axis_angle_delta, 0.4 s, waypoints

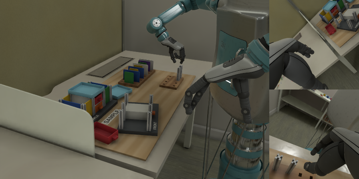R 193 -419 892, -22 -12 -97, -71 70 8, 12, tips 15 28 124, 15 66 125, 7 43 74. L 329 362 1022, 0 0 -100, -87 50 0, 96, tips 15 12 123, 21 -106 124, 4 -106 125. Base. Camera 561 808 1278, -11 -91 -40, -99 11 2

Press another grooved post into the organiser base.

right position: -1.5 -2.5 -2.0; rotation: -0.26 0.23 0.94 5.0; gripper: 1.2; thumb: -0.1 0.0 0.0; index: 0.0 0.0 0.0; middle: 0.0 0.0 -0.1
left position: 0.0 0.0 0.0
base: 0.0 0.0 0.0
